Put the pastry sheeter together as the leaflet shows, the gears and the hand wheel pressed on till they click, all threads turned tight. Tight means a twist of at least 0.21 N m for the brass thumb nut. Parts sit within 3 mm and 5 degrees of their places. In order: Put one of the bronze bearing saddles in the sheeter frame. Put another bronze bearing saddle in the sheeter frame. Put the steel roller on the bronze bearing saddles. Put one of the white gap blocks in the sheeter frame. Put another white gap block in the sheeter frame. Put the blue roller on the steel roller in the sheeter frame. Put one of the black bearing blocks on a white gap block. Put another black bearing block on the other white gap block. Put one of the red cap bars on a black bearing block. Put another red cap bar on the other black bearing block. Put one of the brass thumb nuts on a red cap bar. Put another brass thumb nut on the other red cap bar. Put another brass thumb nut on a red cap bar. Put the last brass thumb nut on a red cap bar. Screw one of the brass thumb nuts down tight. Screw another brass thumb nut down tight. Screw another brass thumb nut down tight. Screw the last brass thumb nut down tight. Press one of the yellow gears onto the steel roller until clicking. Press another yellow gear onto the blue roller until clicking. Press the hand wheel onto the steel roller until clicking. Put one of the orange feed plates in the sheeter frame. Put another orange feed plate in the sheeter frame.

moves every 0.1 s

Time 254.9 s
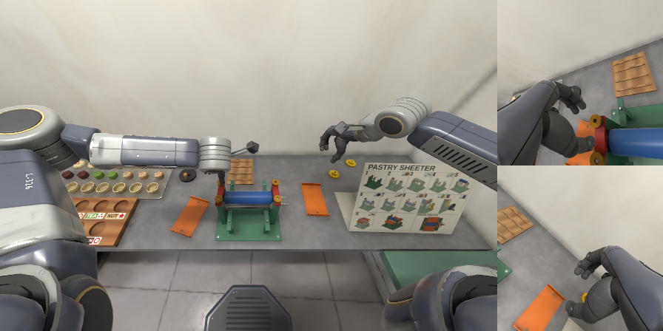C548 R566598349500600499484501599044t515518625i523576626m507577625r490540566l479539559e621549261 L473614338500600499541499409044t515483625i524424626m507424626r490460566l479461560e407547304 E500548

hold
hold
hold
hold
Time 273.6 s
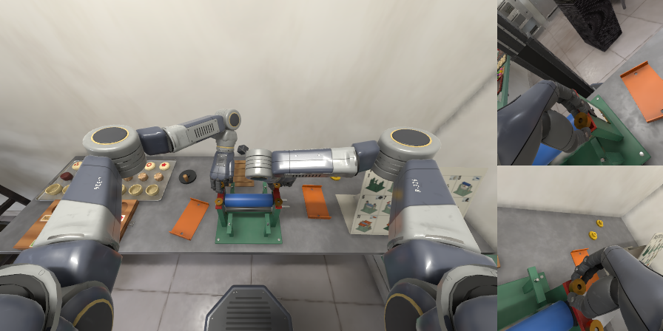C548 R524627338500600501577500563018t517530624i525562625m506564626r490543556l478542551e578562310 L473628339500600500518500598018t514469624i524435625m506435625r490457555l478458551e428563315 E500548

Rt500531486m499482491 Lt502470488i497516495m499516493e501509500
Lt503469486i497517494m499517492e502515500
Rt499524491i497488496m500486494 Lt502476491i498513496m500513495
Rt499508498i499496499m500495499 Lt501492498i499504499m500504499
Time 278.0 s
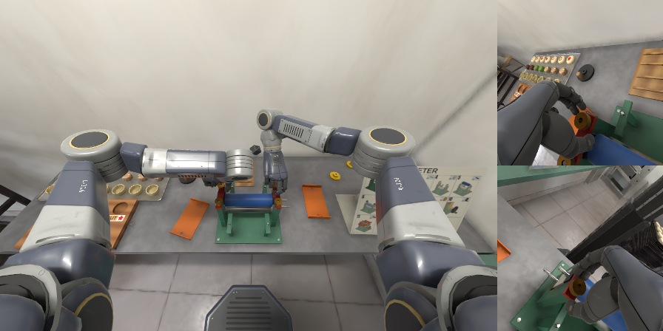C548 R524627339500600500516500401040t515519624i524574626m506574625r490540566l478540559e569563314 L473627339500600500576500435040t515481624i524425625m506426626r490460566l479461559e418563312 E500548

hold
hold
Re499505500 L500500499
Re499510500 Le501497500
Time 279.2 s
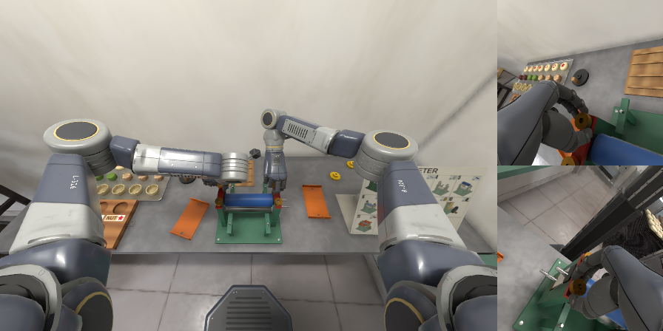C548 R525628339500600500499500400020t514529624i524564626m506565625r490540565l479540558e572565313 L473628339499600500564500423019t515470624i524435626m506436626r490460565l479461559e417557311 E500548

R501499499501533500500t504526490i497485495m499487495r500500497l501501497 L500499499500533500500t503472489i497516494m499516493l501500497
R501499499500539500500t504526490i497484495m499487495r500500497 L500499498500539500500i497516495r500500497
R502499499500541501500r500500497l500500498e533506485 L500499498500541500500m500514494r500500497l501499498
R502499499500541501500i497483494m500487495r500500497l500500498 L500499498500541500500t502474490l500500498
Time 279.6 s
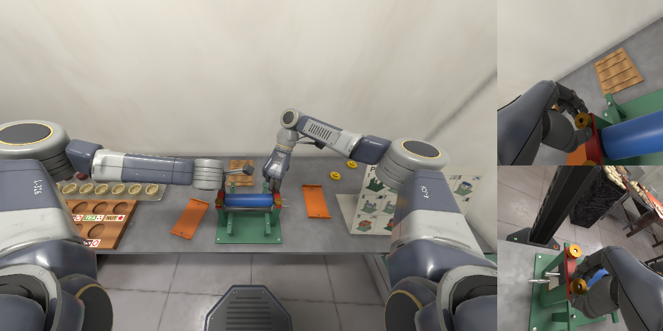C548 R525628339500600500445500417019t514531624i524564626m506564625r490540561l479540555e584567308 L473628339499600500511500401018t516469624i524435626m506437625r490460562l479460556e403553304 E500548

R501499498501541500500t504522492i497484495m500488495r500500497l500500498 L500499498500541499500r500500497l500500498
R501499498501541500500t505525491i497483494m500487495l500501498 L500499498500541499500r500500497l500500498e472488472
R502499499501541500500r500501497l500501498 L500500498499541500500
R502499499501537501500l500501498 L501500498499537500500r500499497l500499498
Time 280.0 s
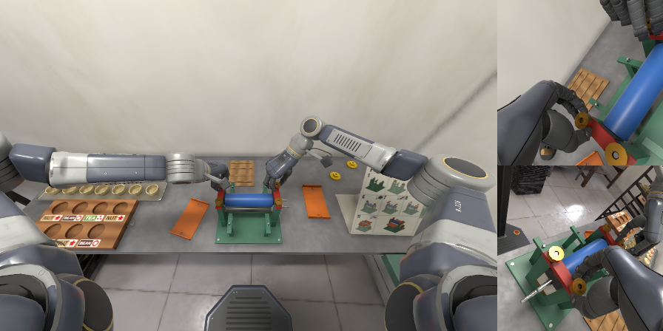C548 R525628339501600500407501463019t514530624i524564626m506564625r490541558l478541553e599570298 L473628339499600500452499412018t516469624i524435626m506437626r491460559l479460553e392547293 E500548

R502499499501531501500l500501498 L500499498500530500500e494490490
R502499499500528500500r499501499 L500499498500527500500e492503492
R502499499500527500500 L500500498499526499500t501475490i498517494r499499499l500499499
R502499498501526500500 L500500498499526499500
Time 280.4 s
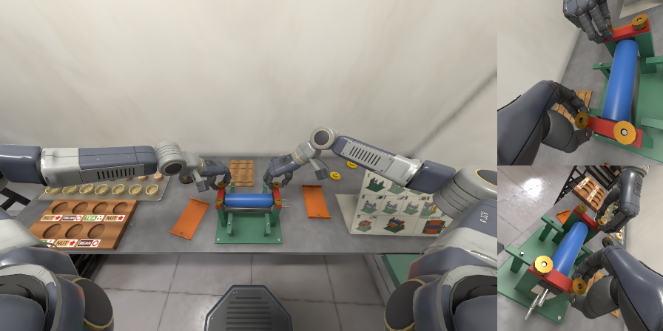C548 R525628338500600500400500505019t514530624i524564626m506564625r490542557l478542551e607569289 L472628339500600501421500439018t516469624i524435626m506437626r490459557l479459552e388546289 E500548

R502499498501526499500r500501499e511485489 L500499498499526500500e494523499
R502499498501527499500 L500499498499528500500r500498499l500499499
R502499498501530499500 L500499498499530500500
R502500498500532499500e501466499 L500499498499532500500e505531510
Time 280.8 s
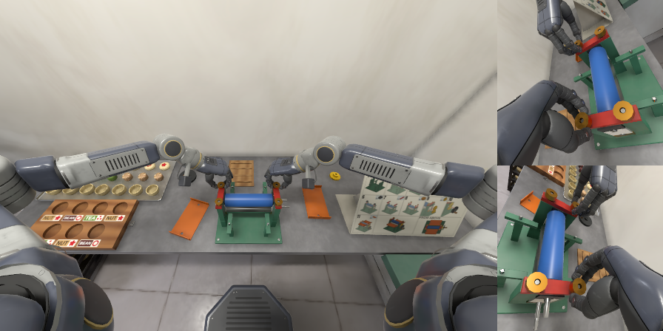C548 R525628338500600500411500546019t514531624i524564626m506564625r490542556l478542551e611561285 L472628339500600500403500477017t515469624i524436626m506437626r490457556l478458551e386559289 E500548

R502500499500531499500e493459505 L500499498500531500500
R502499498501528499500 L500499498500529500500
R502500497501527499500 L500499498499528501500
R501500497500530499500 L500499498499531501500e521508520
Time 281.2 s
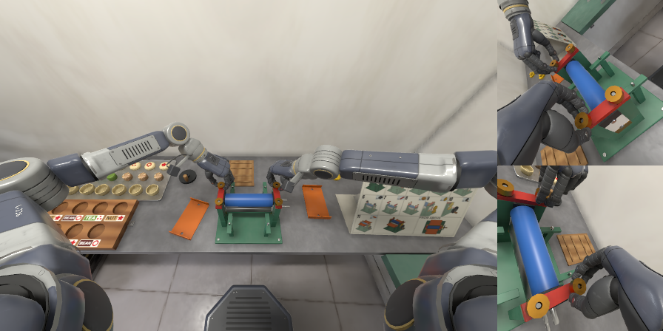C548 R525628338500600500439500579019t515531624i524564626m506564625r490542556l478542551e609549286 L473628339500600500402500521017t515469624i524436626m506437626r490457556l478458551e392567294 E500548

R501500497500534499500 L500499499500534501500
R501500498501537499500e487519518 L500499499500537501500e530501525
R501499498501540499500 L500499499500539501500
R501499498500541499500e472515528 L500499499500541501500e537497525
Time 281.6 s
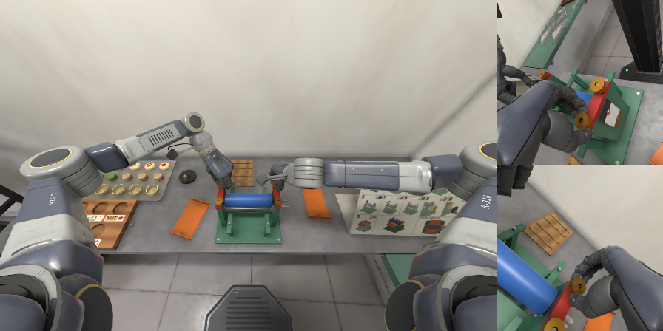C548 R524628338499600500484500599019t515531624i524564626m506564625r490542556l478542551e604557293 L473628339500600500424500565017t515469624i524436625m506437626r490457556l478458551e403568304 E500548

R501500498500541499500 L500499499500541501500
R500499498500541499500e463513528 L500499499500541501500e539494520
R500499498500541499500t504521493i497484495m499489496 L500499499500541500500
R500499499500541499500t504524491i497483494m499488495e462514522 L500499499500541500500e535493513
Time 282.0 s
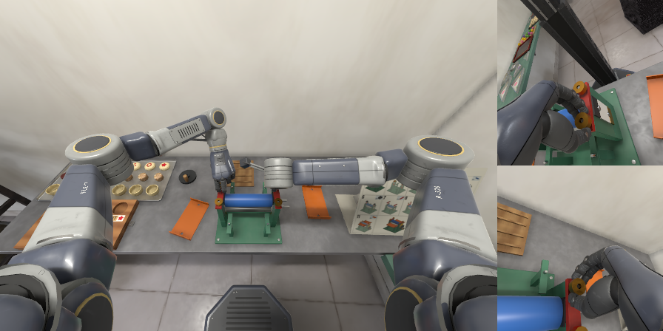C548 R524628338499600500551500586019t516530624i524564626m506563625r490542556l478542551e589563305 L473628339501600500484500599017t515469624i524436625m506437626r490457556l478458551e419566312 E500548

R500500498500541499500t503521493i497485495m500490496r500501499e462505519 L500499499500540501500
R500500498500530499500t502519493i498486495m500492496e472496513 L500499499501530501500
R500499498500513499500
R500499498500503500500t501522492i498485495m500491496 L500499499501503500500
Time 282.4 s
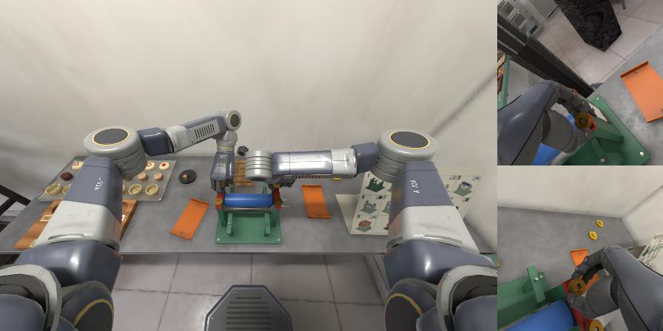C548 R524628338500600501577499563019t517530624i524564626m506563625r490543555l478542551e578563310 L473628339500600500518500598018t515469624i524436625m506437626r490457556l478458551e428563315 E500548

Rt502525491i497484494m500490496 Lt503474490
Rt502526490i497483494
Rt502531487i496480493m499487494 Lt504470487i497519493m499516492
Rt502532487m499486494 Lt504469487m499517492e501510500
Ri496480492 Le501515500
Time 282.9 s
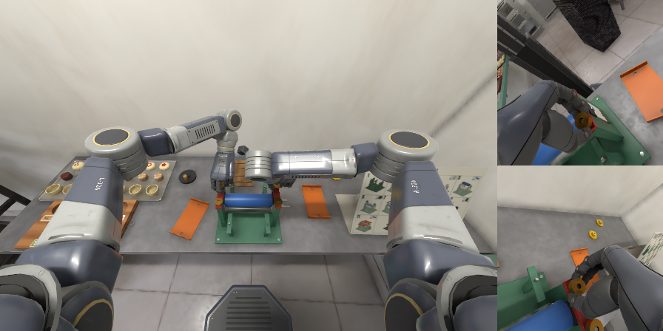C548 R524628338500600501578500563018t516530624i524564626m505562625r490543555l478542551e578563310 L473628339500600500519500598017t515469624i525436625m506437626r490457556l478458551e428565315 E500548

Rt502520494i498487496m500492497 Lt502480493i497512496m499511495
Rt501503499i500498499m501499499e501495500 Lt500497499i499502499m500502499
R501499498500498500500t500499500i501501500m501501500e499489501 L499499500500498500500t500501500i500499500m500499500
Rt500498500i500502500m500503500e500489500 Lt500503500i500498500m500498500e501496500
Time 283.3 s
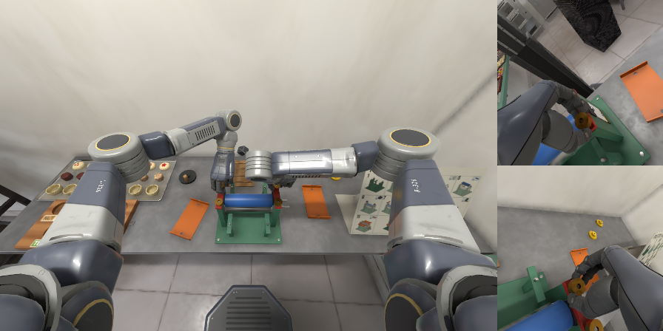C548 R524628338500600501578500563020t517529624i524565626m506563625r490543555l478542551e578561311 L473628339500600500519500598019t515470624i525435626m506436626r490457556l478458551e427567315 E500548

R500499499500497500500t500497500i500503500m500503500 L500499499501497500500t500503500i500497500m500497500
R500500499500494500500t500494500i500507500m500506500r500499501l500499501e503493499 L500500499501494500500t500506500i500494500m500494500r500501501l500501501e497495499
R500500499500485500500t499491500i500509499m500509500r500499502l500500503 L500500499500485500500t500509500i499491500m500489499r500501502
R500499499500471500500t499493500i500506499r500498506l500499504 L499500499500471500500i499494500m500492499r500502506l501502505e482501494
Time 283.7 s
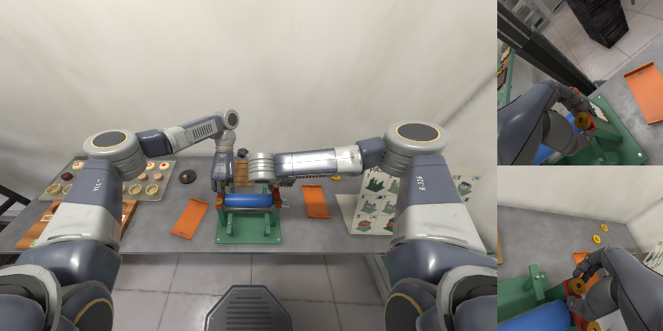C548 R524628338500600500569499572033t516523624i524572626m506570625r490542556l478541552e580558310 L473628340499600500507500600032t514476624i525428626m506429626r490458557l478459551e426565314 E500548

R500499499500460500500t499496500m500505500r500499504l501497504e536494482 L499500498500460499500m500496499r500501504l500501503
R501499498500455500500i499500500r500498507l501498505 L499499498501455499500l501502506
R501499498500455500500r500499505l500500503e539488473 L500499498500454500500m500501500r500502503
R501499499500455500500m501500500r500499505l500500503 L499499498500455500500r500502503l501501504
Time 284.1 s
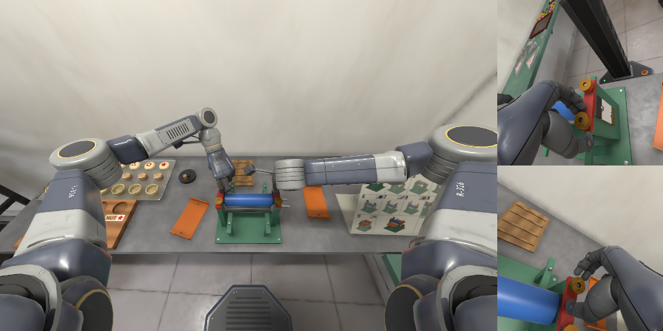C548 R525628338501600500513500599041t515519624i524575625m506575625r490540564l478539558e595553300 L473628340499600500445499584040t514481624i524425626m506425625r490460561l479461557e411568308 E500548

R500499499500455500500r500500502e533484470 L499500498500456499500r500501503
R500500499500456501500 L499500498500456499500r500500502
R501500499499459501500 L499499498500459500500
R502499500500465501500e508484486 L500499498500466500500r500499501
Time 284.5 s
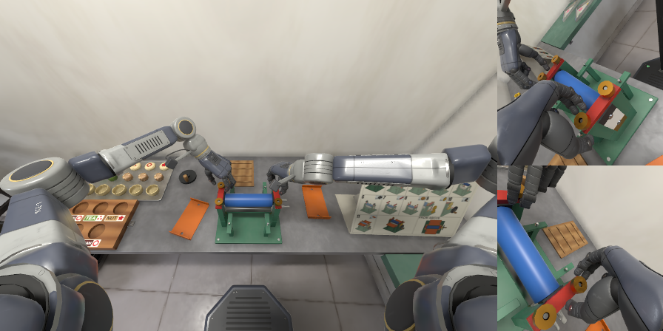C548 R525629338501600499449501586040t515519624i523574625m507575625r490540566l478539559e606546290 L472628339499600500406499533040t514481624i524425626m506426625r490461565l479461559e395571297 E500548

R501498502501472501500e506499492 L500499499500471499500r500499501
R500499501500474501500 L500499499501474500500
R501499500500474500500 L500500498501474500500e487489487
R501499500501474500500e508526497 L500500498500474500500
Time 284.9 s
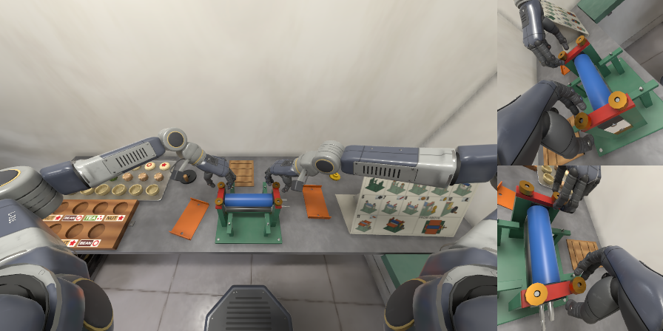C548 R525628338501600500419501559041t515519624i523574625m507575625r490540566l478539559e608547286 L472628339500600501400500492040t514481624i524425626m506426625r490460566l479461559e388568290 E500548

R500499499500473500500 L500499498500474500500
R499500499500472500500 L500499498500474500500
R499500499500472500500e496528507 L500500499500473500500
R500499499500473500500 L500500499500473500500
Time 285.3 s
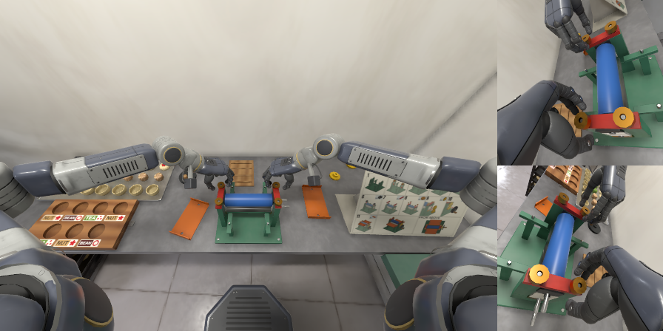C548 R525628339500600500402500522041t515519624i523574625m507575625r490540566l478539559e609561288 L472628339499600500411499454040t514481624i524425626m506426625r490460566l479461559e385559287 E500548

R500499499500473500500 L500500498500473500500e507467505
R500500499500473500500 L501499497500473499500
R500500500501473500500e483509517 L501499498500473499500
R500500500501473500500 L501499499500472500500
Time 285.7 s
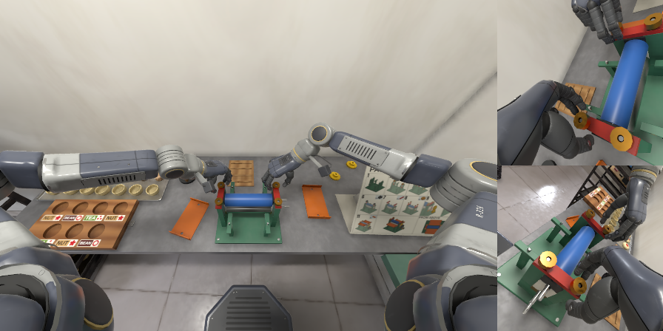C548 R525628339500600500402500482041t515519624i523574625m507575625r490540566l478539559e604567293 L472628338500600500436500423040t514481624i524425626m506426625r490460566l479461559e387550289 E500548

R500500500500468499500e476502522 L501500499500467500500e509516514
R500500499500461499500 L501500499500460500500
R499499500500456500500e462498528 L500499500501456500500e526519527
R499500500500455500500 L501499500501455500500
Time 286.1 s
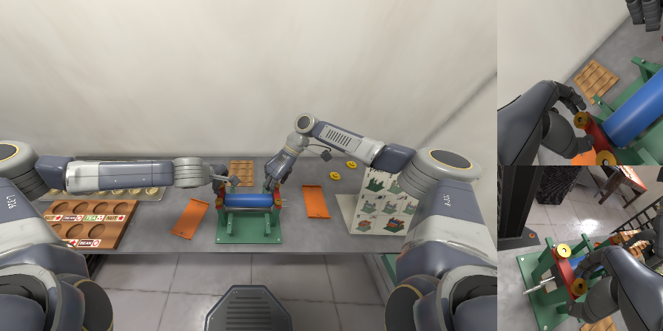C548 R525628339500600500427500432041t515519624i523574625m507575625r490540566l478539559e592567303 L473628338500600500487500401040t514481624i524425626m506426625r490460566l479461559e394558297 E500548

R500499500500455499500e457496524 L501499500501454500500e538515532
R500499499500455499500 L501499499500454500500
R499499498500455499500e460492517 L501499499500454500500e541515524
R499500498500455500500 L501501498499454501500e543507522
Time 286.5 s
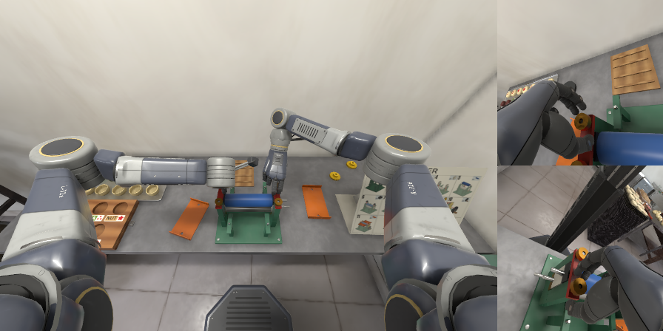C548 R525628339500600500486500401041t515519624i523574625m507575625r490540566l478539559e575565312 L473628339501600501553500415040t514481624i524425626m506426625r490460566l479461559e410565308 E500548

R500499499500467500500 L501500498499466501500e531497515
R500499499500485500500 L501499498500485501500
hold
hold
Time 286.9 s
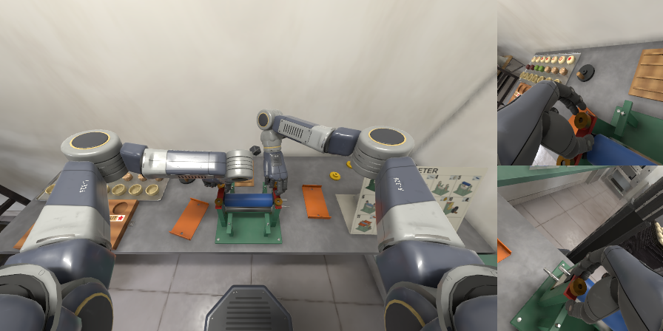C548 R524628339500600500517500401041t515519624i523574625m507575625r490540566l478539559e569563313 L473628338499600501576501435040t514481624i524425626m506426625r490460566l479461559e418564312 E500548

R500500498 Li500502500
Rt500509500i500491500m500491500 Lt501491500i500510500m500509500e500496500
R500500499500501500500t500512500i500488500m500489500 L500500500500501499500t501489500i500513500m500511500e499492500
R500500499500502500500t500511500i500488500m500488500 L500500499500502500500t500489500i500513499m500512500e500489501
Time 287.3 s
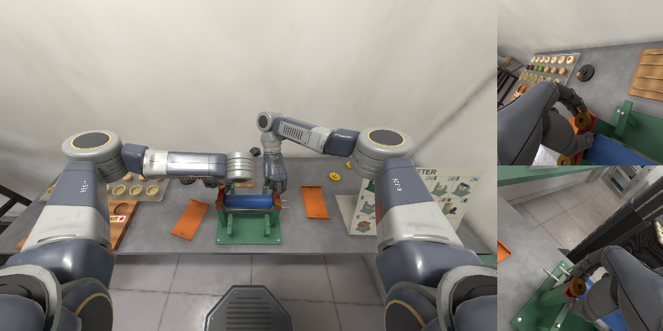C548 R525629339500600500516500401033t515523624i523570625m507570625r490540566l478539559e569564314 L473629339500600500576501435032t515477624i524431626m506430625r490460566l479461559e419563312 E500548

R501500498500504500500t500510500i500495500 L500499498500504500500t500490500i500507499e500491500
R501499500501510500500t499500500i500499500m500499500 L501498498500510500500t500498499i499504499m500502499
R501500499501518500500t501509497i499495498m499494497r500500499l501500499 L501499498500517500500t501488496i498509497m500506496r500500498l500499498
R501500499501528500500t503519492i498489496m499488494r500500497l501500497 L500499498499528500500t502479492i497513495m500510494r500500497l501500497e479488490
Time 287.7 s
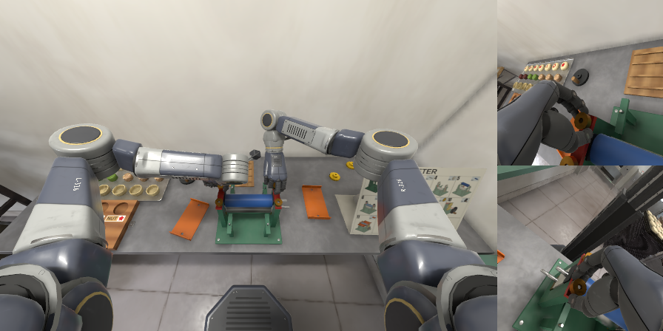C548 R525629339500600500501500400021t514529625i524564626m507567626r490540566l478539559e572565313 L473629339500600501565501424021t516471624i524435626m506435625r490460565l479461559e416559311 E500548

R501500499500537500500t504527489i498486495m499485493 L500499498499537500500t502477492i498515495m499511495e467492483
R501499499500540500500t503525490r500500497e530505488 L500499498500541500500t501477491m499511495r500500497l501500498
R501499499501541500500t503525491i498487496m499484494r500500497l501500498 L500498498500541500500i498514495r500500497l500500498
R501499499501542500500l501501498e535502481 L499499498500541500500l500500498e465488473
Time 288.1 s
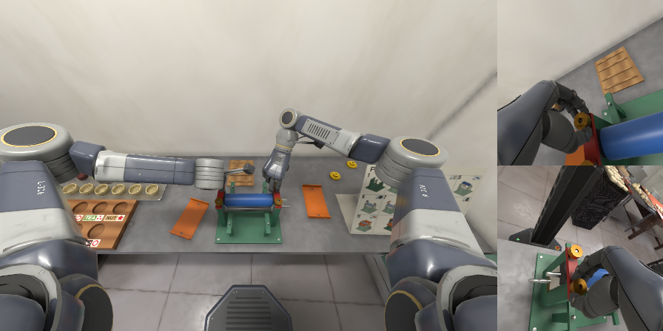C548 R525628339501600500447501415018t515531624i524563625m506566625r490540562l479539556e585567307 L473628339499600499514500401018t516470623i525436625m505436624r491460561l479461556e402554303 E500548

R501499499501542501500r500500497l500501498 L499499498500542500500r500500497l500500498
R501499500501541501500t503525490r500500497l500500498e534502476 L499499498500542500500e473483473
R501499500500540500500 L499499498500541499500i497516495r500499497l500499498
R501499500500536500500i498486495r500501498l500501498e525496479 L500499498500536499500
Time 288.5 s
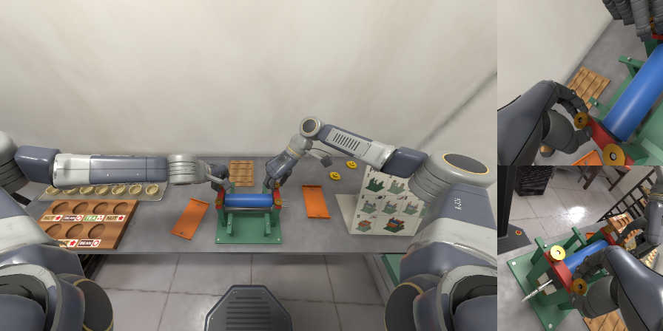C548 R525628339501600500408500461018t516531624i524563625m506565625r491540559l479540553e600568297 L473629339499600500454499411018t517469623i524435626m505435624r491460559l479460553e391548292 E500548

R502499499501530500500 L500499499500530499500t499480492i497517494l500499498e495490491
R502499499501527500500 L499499499500527500500r499499499
R501499499501526500500r499501499l500501499 L499499500500526500500e494506496
R502499499501526500500 L499498500500525500500
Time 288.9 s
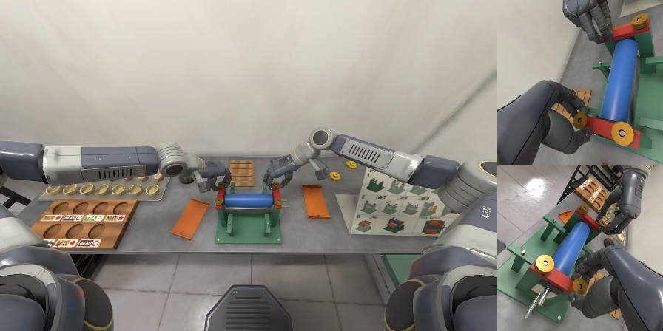C548 R525628338500600500400500498018t516531624i524563625m505565625r491541558l479541552e607564290 L473629338499600500425499434018t516469623i524436625m505436624r490459557l479459552e389545289 E500548

R502499499501526500500 L499498500500525500500t500479492i498515495r500499499l500499499
R502499499500526500500t502524491m500484493r500501499e505477493 L499498500500526499500
R502500500500527499500e498462499 L499498500500528499500
R502500500500529499500 L499498500500528500500
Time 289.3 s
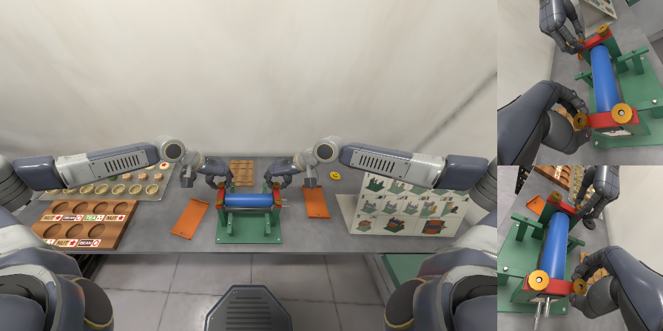C548 R524628338500600500408500540018t514531624i524562625m507567626r490542557l478542551e610554287 L472628339500600500404500472018t516469623i524437625m505435624r490458556l478459551e387559289 E500548

R503500500501528499500e490465503 L500498500500527500500e510520510
R504500501500527499500t506525490i498490496m498481492r500501499e495484502 L500498500500526500500
R505501501500526499500e500505501 L500498500500526500500
R504501501500529499500e504526502 L500498500500529500500
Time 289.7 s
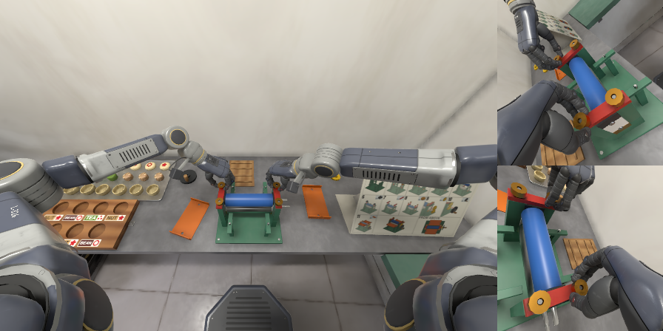C548 R524628338499600500428500569017t514531624i524560624m507566625r490542556l478542551e608547287 L473629339500600500400500507018t515469623i524437625m505435624r490458556l478458551e391566294 E500548

R504501500500535498500e501533507 L501498500500535500500
R504500500500541499500e490531515 L501499500500539501500
R504500500501543499500e482522522 L500499499500541501500
R503500499501542499500e473516528 L499499498500542501500t496478492i499519493m501509496r500499500
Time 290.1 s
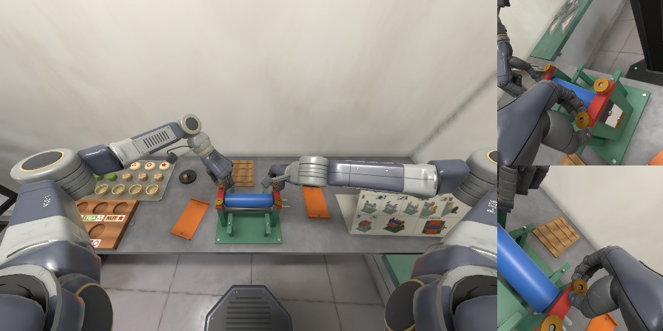C548 R524628338499600500480500598017t518532624i524562625m507565625r490543556l478542551e605559292 L473628340501600501421500562018t517469623i522433626m505439623r490458556l478458551e403568303 E500548

R503500499500542498500 L498499497500543501500m501506498
R503500498499542498500t498524491i497488496m499485493 L496499495500543502500t502478492i500518494m500505498e539495521
R503500497500542498500e463507526 L493499495500542503500t506483493e538491518
R502500497500543498500e462506523 L490499496500542503500t507485495i499520494m499505499e535490514
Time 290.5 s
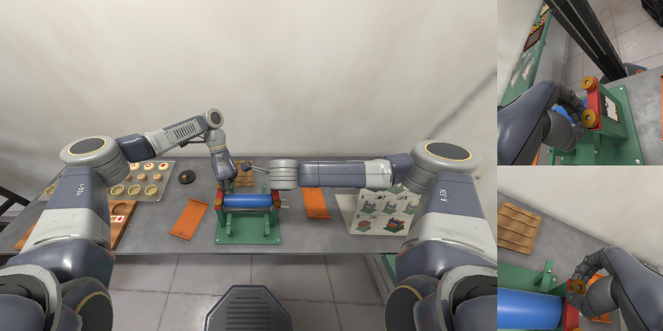C548 R523628338498600500532500595016t521531624i524562625m506563625r490543556l478542551e589564304 L475628339503600500465500594002t511458619i522434626m506445621r490457556l478458551e418566311 E500548

R502500497499543498500t495525490m499487494e462499520 L487499497500542503500t505489496m500505499e532491511
R501500497499534498500e469489515 L485499500501534504500t504490497i500519495
R501500496499518497500 L483499502501518504500t503491496i501518494m500507498
Rt493525490 Lt504491496i500516494
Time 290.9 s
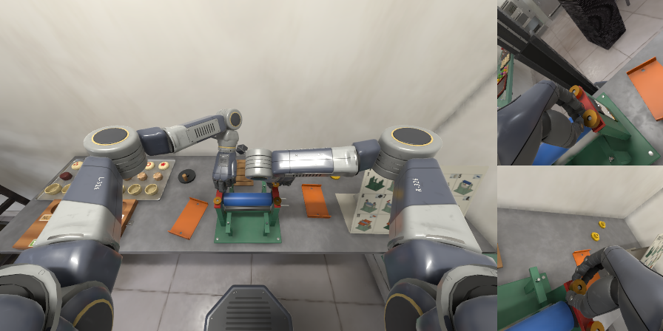C548 R523627339499600502577500564016t521531624i524562625m505563625r490543556l478542551e577561311 L475627338502600499518501598000t512451618i522441625m506444623r490457556l478458551e427563315 E500548

Lt505491496i499516494m500509496
Lt506493498i499515495m500510496
Rt494529488i498485495m500485493 Lt505497500i499513496m500508497
R501500496t494530486i498484494m500484492 L490500507502499502500t505501501i499512496m499506498e500507500
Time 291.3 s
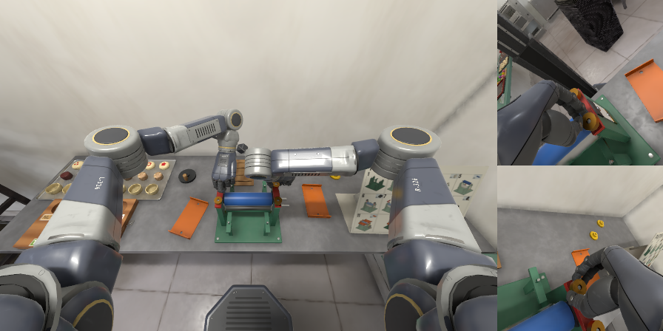C548 R523627340499600501577500563016t520531624i524562625m505563625r490543556l478542551e577561311 L475627338502600498519501598000t511449618i523442626m507443624r490457556l478458551e427563316 E500548

Rt493530486 Lt504506503i499509497m499505499e499512499
Rt495522492i498489497m500488495 Lt504508503i499508497m500504499e499511499
R501500497499499499500t498506498i499497499m500496498e501496500 L490501508502498502500t504514505i500502499m500498500r500501502l500501501
Rt501499500i499501500m500501500e501491500 Lt504525506i500491499m501489500r500502507l500501503e500500500
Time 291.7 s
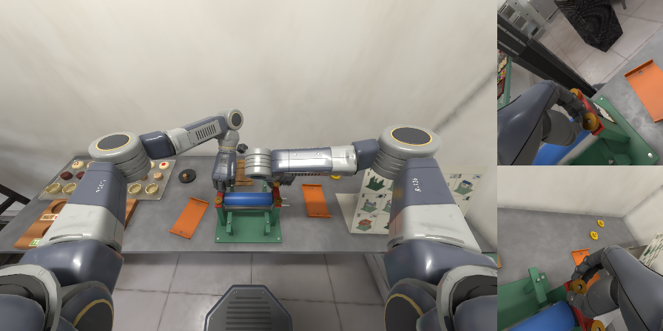C548 R523627340499600501577500564017t520531624i525562625m506564625r490543556l478542551e577561312 L475627338501600499519501598000t511449618i524441626m506442625r490457556l478459551e427567316 E500548

R501500497499499499500t501498500i499503500m499502500 L490501507502497502500t504531506i501486499m500484500r500502506l500501506e498494500
R500500498499498499500t499497500i499503500m499503500e501492499 L491501507501497501500t506534507i500486499l501501505e498492499
R500500498499495499500t498496500i500504500m500504500r500500501e502490499 L494501503500494500500t511525503r500500502e499494501
R500500497500488499500t496490500i500511500m501508500r500497503l500500503 L499500499500488500500t504509501i500497500r500500502l500500502e494497498
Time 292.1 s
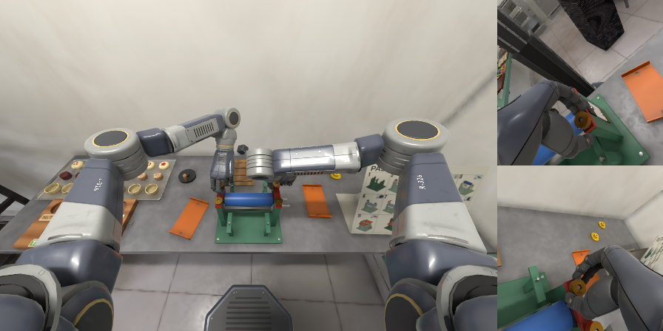C548 R524627338500600500575500567024t520527624i524566625m505567625r490543556l478542551e578556310 L473627340500600499514500599040t515482624i524426625m506426625r490459562l479460556e427564314 E500548

R501499497500473500500t496491500i500508500r500498506l500499503 L499499497501473500500t501500500l500500502
R502498498500458500500t496494500r500499504l501498506 L500499497501459500500t498496500r500500502e469506489
R502498498500452500500m500502500r500500503l500499503 L500500498500452500500t498496500r500500502
R501499498500452500500r500500502l500500503 L499500498500451500500t499498500l500500501e461509481
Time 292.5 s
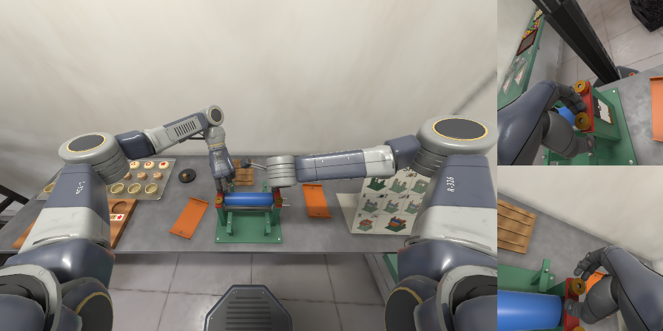C548 R524626338501600500529500596040t517519624i524574625m506574625r490541561l479540556e591552303 L473626339499600500461500592041t515482624i524426625m506426625r490459565l478460558e415566311 E500548

R500500499500451500500r500500502l500500502 L499500499500451500500
R501500499500453500500t499500500r500500502e534487468 L499500499501453499500
R501500499500460501500r500500502 L499500498501460499500l501501501
R501500500500467501500r500500502l500499501 L500499498500468499500
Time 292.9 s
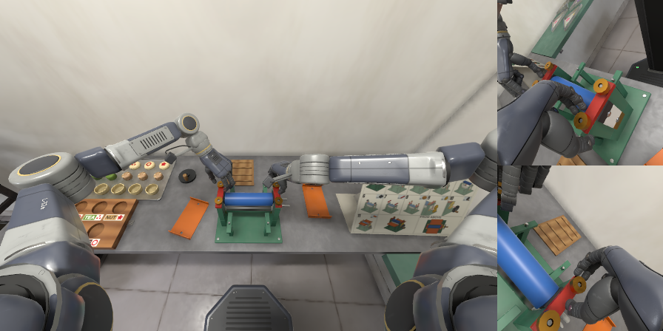C548 R525627338501600500463501593040t516519624i524574625m506574625r490540564l478540558e605546291 L472627339500600500412499547040t515481624i524426625m506426625r490459566l478460559e398570300 E500548

R501500501500470501500t498500500r500500502e508492488 L500499499500471500500e481498482
R502500501500472500500r500500502e508501491 L500500499500472500500
R501499500501473500500t500500501l501500501 L500500499500473500500
R500499500501474500500 L500499498500474500500e486491486
